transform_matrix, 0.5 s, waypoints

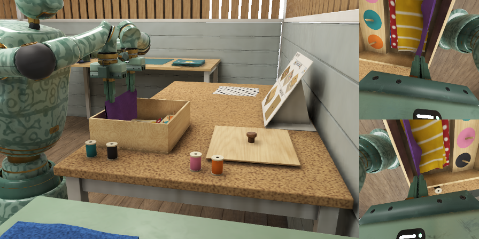R 456 -89 952, 1 -1 -100, 100 0 1, 2. L 457 90 953, 1 0 -100, -100 1 -1, 2. Base. Camera 942 -1072 1202, -23 93 -29, 97 24 0
right matrix: 0.003 1.000 0.007 0.456 1.000 -0.003 -0.008 -0.089 -0.008 0.007 -1.000 0.952; gripper: 0.002
left matrix: -0.007 -1.000 0.005 0.457 -1.000 0.007 0.004 0.090 -0.004 -0.005 -1.000 0.953; gripper: 0.002
base: 0.000 0.000 0.000

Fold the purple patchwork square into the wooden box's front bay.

right matrix: -0.006 1.000 0.014 0.481 1.000 0.006 -0.006 -0.088 -0.006 0.014 -1.000 0.928; gripper: 0.001
left matrix: -0.008 -1.000 0.009 0.483 -1.000 0.008 0.004 0.090 -0.004 -0.009 -1.000 0.929; gripper: 0.001
